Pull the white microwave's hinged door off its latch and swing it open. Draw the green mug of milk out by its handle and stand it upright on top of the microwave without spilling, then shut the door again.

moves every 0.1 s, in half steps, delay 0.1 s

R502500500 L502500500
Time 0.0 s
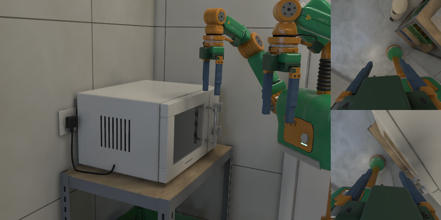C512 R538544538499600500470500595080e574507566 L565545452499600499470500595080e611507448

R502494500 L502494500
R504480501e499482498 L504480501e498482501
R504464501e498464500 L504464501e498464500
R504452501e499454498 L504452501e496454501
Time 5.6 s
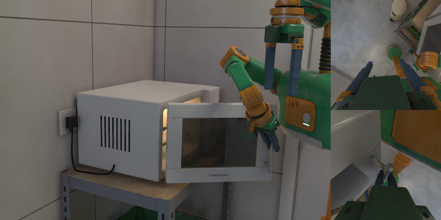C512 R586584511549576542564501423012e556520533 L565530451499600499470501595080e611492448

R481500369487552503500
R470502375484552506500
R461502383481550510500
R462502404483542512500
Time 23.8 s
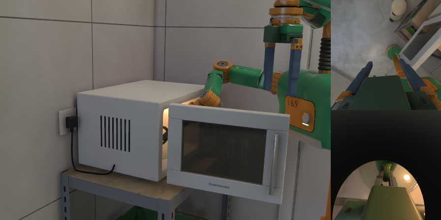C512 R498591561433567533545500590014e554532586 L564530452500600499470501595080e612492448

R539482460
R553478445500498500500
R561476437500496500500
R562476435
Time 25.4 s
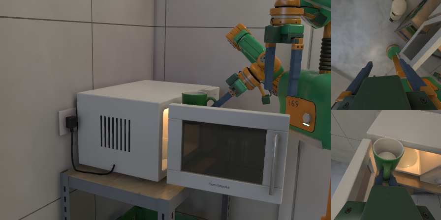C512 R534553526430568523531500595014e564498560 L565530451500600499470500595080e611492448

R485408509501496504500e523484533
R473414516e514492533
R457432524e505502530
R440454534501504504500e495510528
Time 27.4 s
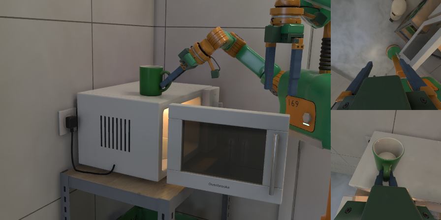C512 R498540548431566528538500593014e561507577 L565530452499600499470500595080e611492448

hold
hold
hold
hold
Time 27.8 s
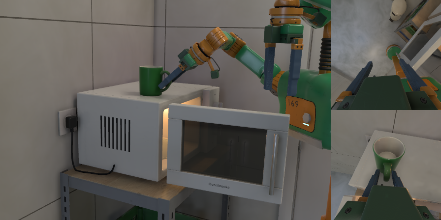C512 R498541547431567528538500593036e561507577 L565530452500600499470500595080e611492448

R504498501
R511498499
R527498492
R543496484
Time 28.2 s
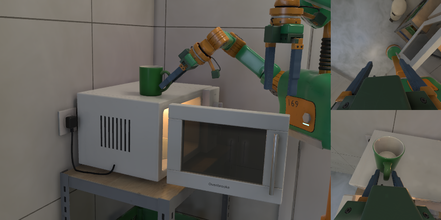C512 R500541547431567528538500593036e561507577 L565530452499600499470500595080e611492448

R555496479
R555496477
R550498480
R536498486
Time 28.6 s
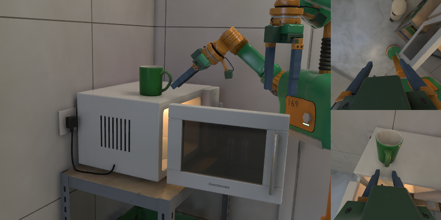C512 R511540542431566528538500593036e563504575 L565530452500600499470500595080e611492448

R518500494
hold
hold
hold
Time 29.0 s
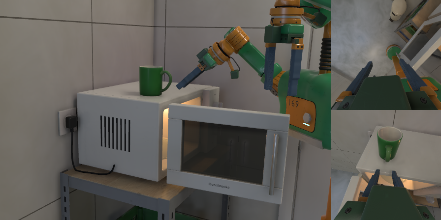C512 R512540541431567528538500593036e563503575 L565530452500600499470500595080e611492448

R516524494499502498464
R526554488501504496500e490502481
R523586489502506492500
R509606498502510492500
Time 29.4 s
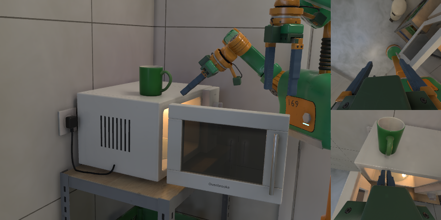C512 R516550540433568531540498591000e561504572 L565530452499600499470500595080e611492448

R484614513501510494500
R463612526500510498500
R452608535500510500500
R449604539500508502500
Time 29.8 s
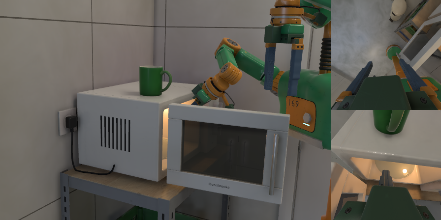C512 R508574544437568537548496588000e553515569 L565530451499600499470500595080e611492448

R449598539499506506500e475568508
R451590537496506507500e480574514
R461578531497504505500e486568513
R471564524497502503500e492554508
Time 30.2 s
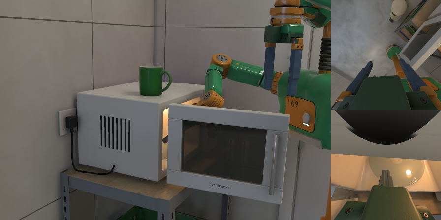C512 R498593551437567539552499586000e549529571 L565530452499600499470500595080e612492448

R482554514497500503500
R491546510497502503500
R511528515498504500500
R529508524499508498500
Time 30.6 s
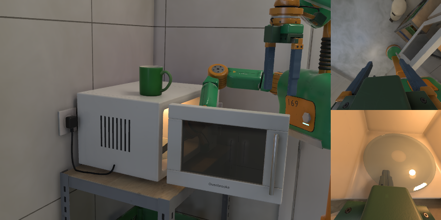C512 R496602554436566540553501585000e548535571 L565530451499600499470500595080e612492448

R540508537499510496500
R542508546499514496500
R537508549499514496500e513512538
R528504544501512496500
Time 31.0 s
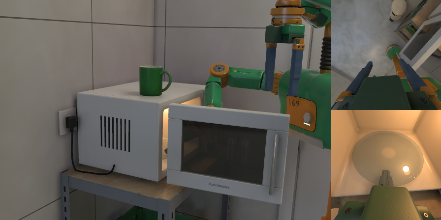C512 R504602561440567544560500580000e550536578 L565530451499600500470500595080e611492448

R520492528500508498500
R512478511
R510464501502502500500
R511462497501502502500
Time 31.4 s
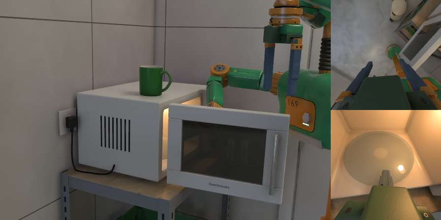C512 R507598565442567547562499578000e551534581 L564530452500600499470501595080e611492448

R509476496
hold
hold
hold
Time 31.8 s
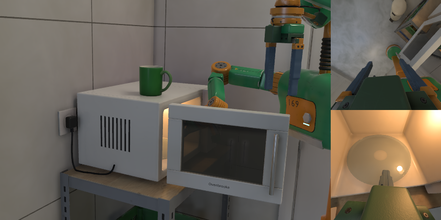C512 R508595564442567547563500578000e552533581 L565530452499600499470500595080e611492448

hold
hold
R508480485500498500500
R513460466500496498500
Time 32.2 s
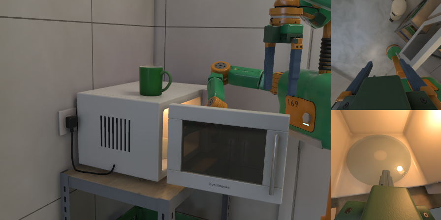C512 R508594563442567547563500578000e552533581 L565530452500600499470501595080e611492448

R518438447499492498500
R522424436499490496500
R525412426499488498500e498446458
R528410422499488498500e507426446
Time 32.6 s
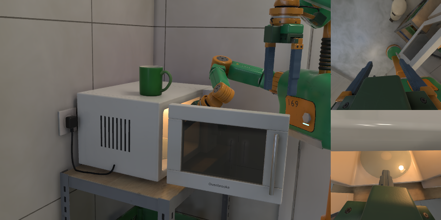C512 R512579551441569542557499582000e551524575 L565530452500600499470501595080e611492448

R530408423499486498500e520414443
R532406423496486499500e530418448
R534406422496486501500e538424448
R535408420495486503500e542436449
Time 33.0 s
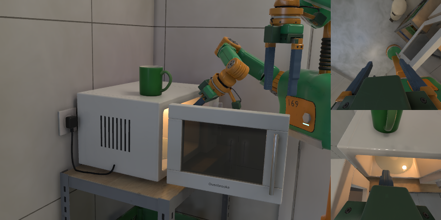C512 R518560535437570535549500587000e557507564 L565530451500600499470501595080e611492448

R536414416495486503500e547442446
R535420410493484504500e545454443
R532436397491482504500e537470437
R533456387489480503500
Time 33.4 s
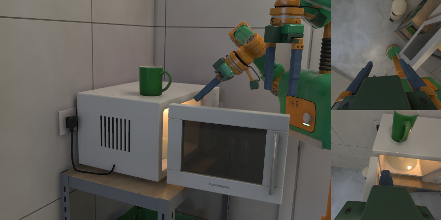C512 R526544516433570525539505592000e566497552 L565530451500600499470501595080e611492448

R534484383490480499500
R537512388491480496500
R537538410494484490500
R537554437497490487500
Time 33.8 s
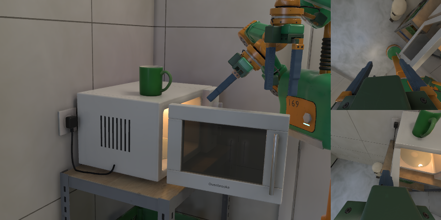C512 R533545493433573514528508596000e569500537 L565530451500600499470500595080e611492448

R535558468500494485500
R532552489501498488500
R520532501
hold
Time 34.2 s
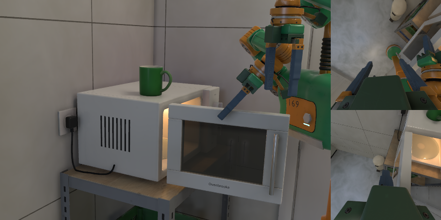C512 R539555489438578513527505596000e569503532 L565530451499600499470500595080e611492448

R503502503
R501500502500500498500
R501500502
hold
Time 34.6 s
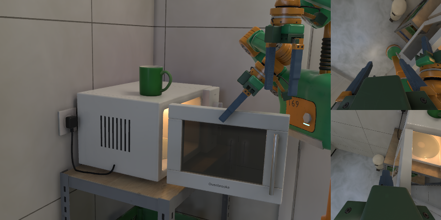C512 R539555489439578513527504596000e569503531 L565530451499600499470500595080e611492448

hold
hold
R500500506
hold
R500500506
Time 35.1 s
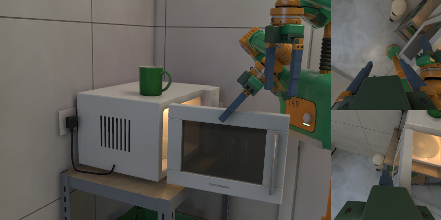C512 R539555489439578513527504596000e568503532 L565530451499600499470500595080e611492448

hold
hold
hold
R520500518505502495500
R539500535512506493500
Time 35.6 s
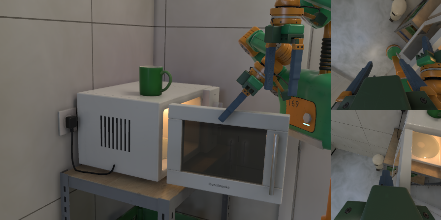C512 R539555489439578514527504596000e568503532 L565530451499600500470500595080e611492448

R551500560519510490500e511486507
R554500582524514487500e516476517
R554500604528516486500e520468528
R549498617528518488500e517468537
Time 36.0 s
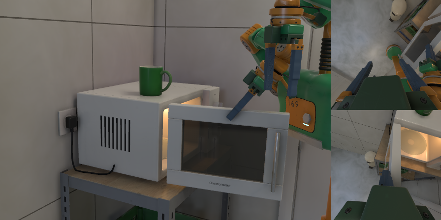C512 R548556502447580529534489594000e572498536 L565530451500600500470500595080e611492448

R537498623526520488500e503478546
R524498624523520489500
R508498622523520489500
R498498621523518491500
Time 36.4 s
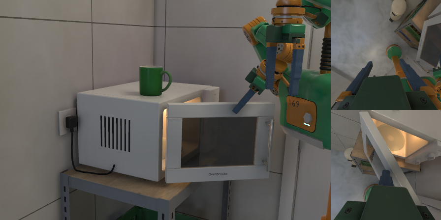C512 R555555526457577548543471585000e570495548 L565530452499600500470500595080e611492448

R491498619520516495500e495494571
R483498617517512498500e506492576
R475498615515510500500e502502581
R468496612512508501500e495518583
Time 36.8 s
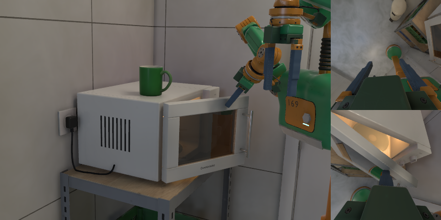C512 R551555550465572560550460577000e570494564 L565530451499600500470500595080e611492448

R462498600512506503500e495526579
R457498588510502502500e497530569
R460498568507502504500
R469498550507500504500
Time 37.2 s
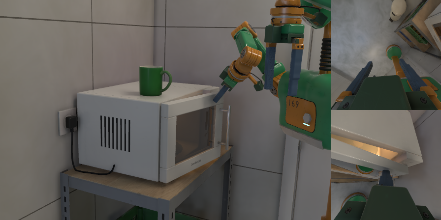C512 R543555570467568566553456572000e569500580 L565530452499600500470500595080e611492448

R477498533
R482496524503500503500
R479498526503500505500
R474498531
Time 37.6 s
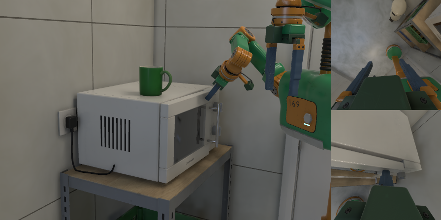C512 R539554575467566567554455571000e569503584 L566530450499600500470500595080e611492448

R479502528
R495504511500500500510
R495504511500500500505 L499498506
hold
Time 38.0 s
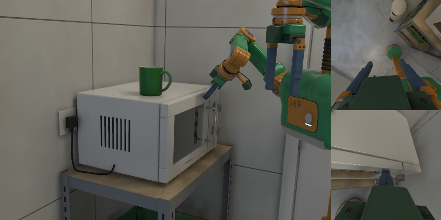C512 R538554576466566568554455571008e569503585 L566530451499600500470500595080e611492449

hold
hold
R494504507
R495504505
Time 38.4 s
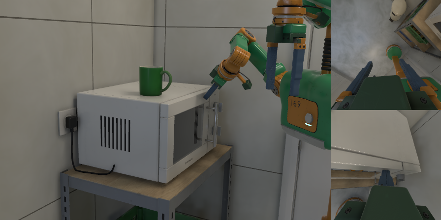C512 R538554576466566567554455571000e569503585 L566530451499600500470500595080e611492449

R497502503
hold
R500500502
R501500502
